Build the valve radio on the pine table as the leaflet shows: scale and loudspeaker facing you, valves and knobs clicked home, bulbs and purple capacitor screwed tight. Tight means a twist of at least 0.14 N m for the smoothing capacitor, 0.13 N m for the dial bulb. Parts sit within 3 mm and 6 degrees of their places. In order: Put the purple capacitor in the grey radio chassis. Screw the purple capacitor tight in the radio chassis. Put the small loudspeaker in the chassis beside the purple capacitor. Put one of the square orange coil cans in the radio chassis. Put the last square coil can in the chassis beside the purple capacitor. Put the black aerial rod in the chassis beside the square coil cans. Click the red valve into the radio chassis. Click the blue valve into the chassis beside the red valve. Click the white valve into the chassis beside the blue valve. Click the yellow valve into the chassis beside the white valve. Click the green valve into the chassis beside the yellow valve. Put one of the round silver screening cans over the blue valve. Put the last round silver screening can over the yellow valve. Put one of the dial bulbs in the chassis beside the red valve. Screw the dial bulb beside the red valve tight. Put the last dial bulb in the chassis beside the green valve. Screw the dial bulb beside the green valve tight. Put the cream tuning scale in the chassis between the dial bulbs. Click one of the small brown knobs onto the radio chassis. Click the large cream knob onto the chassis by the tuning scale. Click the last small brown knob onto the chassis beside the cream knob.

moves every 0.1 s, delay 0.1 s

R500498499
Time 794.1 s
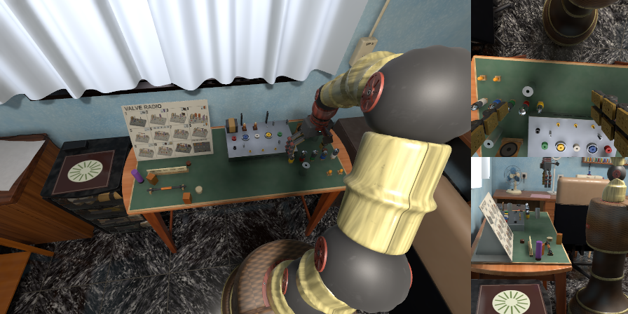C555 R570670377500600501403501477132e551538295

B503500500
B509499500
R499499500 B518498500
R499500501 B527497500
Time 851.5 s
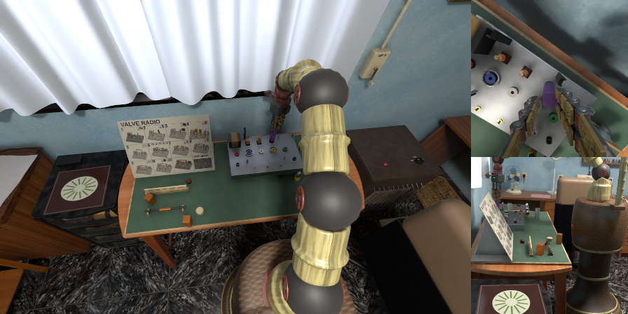C555 R549694434500600502565499576036e546573341

R500498499500444500500
R501497498501444500500
R500497498501444500500
R499498498500444499500
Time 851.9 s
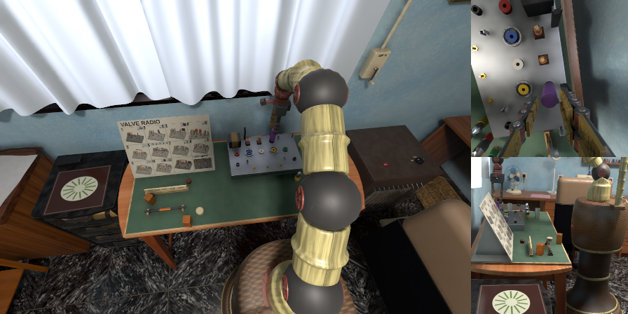C555 R549695433500600502490498600037e546573341

R499499498500444499500
R499499499500443499500
R500498499500444500500
R500498499500447500500
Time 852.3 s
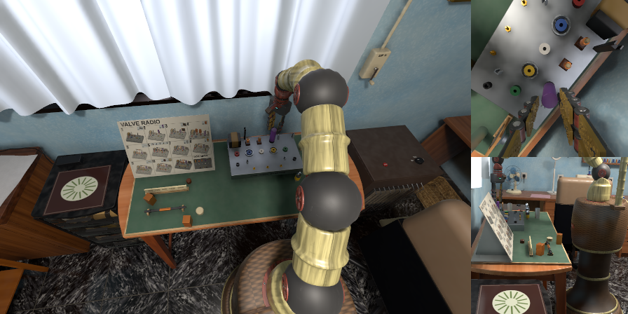C555 R549695433500600502422499562037e546573341

R500498499500466500500
hold
R500498499500498500500
R500498499501500500463
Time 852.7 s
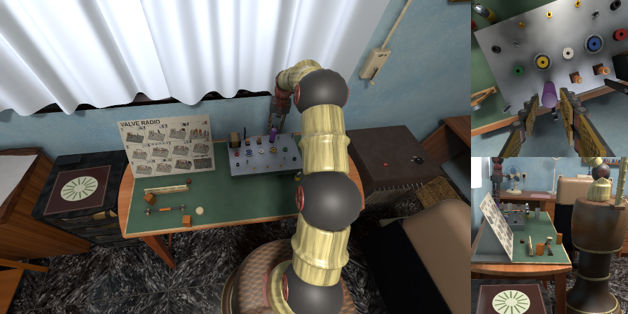C555 R549695434500600501401500517037e546573341

hold
hold
hold
hold
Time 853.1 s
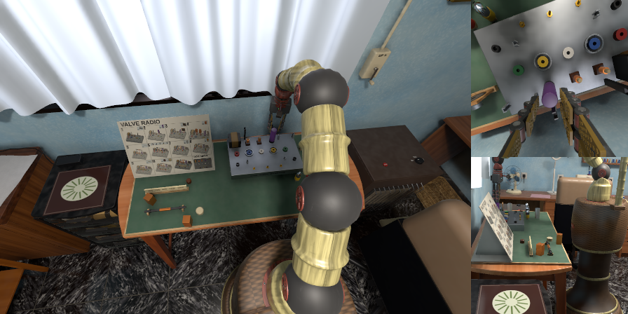C555 R549694434500600502401499517037e546573341

hold
hold
hold
hold
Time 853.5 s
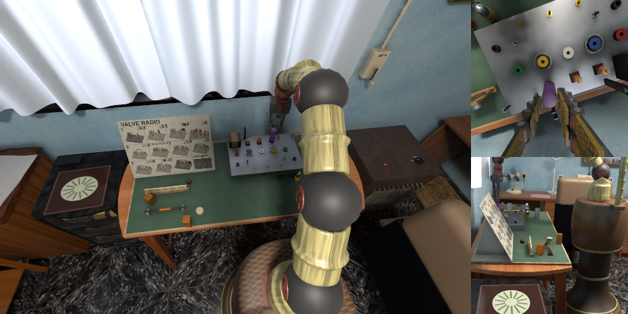C555 R549694434500600502401499517028e546573341

hold
hold
hold
hold
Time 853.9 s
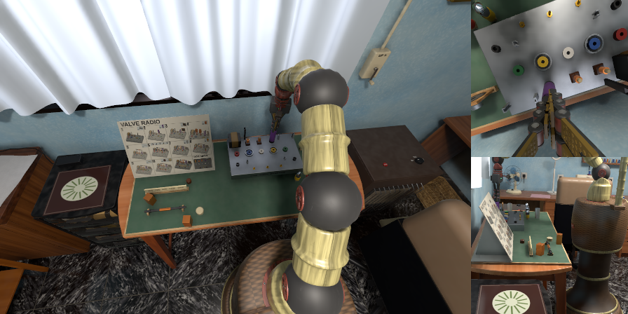C555 R549695434500600502401499517000e546573341

R500496498
R500495499500500500537
R500495499
hold
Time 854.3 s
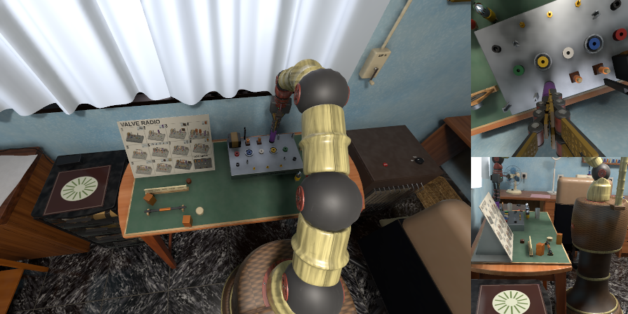C555 R549694434500600502401499517000e546572341

hold
hold
hold
hold
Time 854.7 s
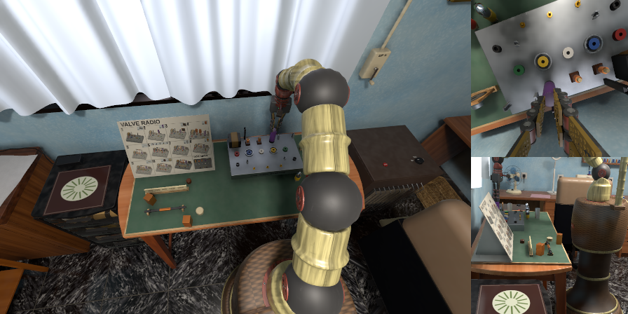C555 R549694434500600502401499517019e546572341

hold
hold
R499501498
R499503498
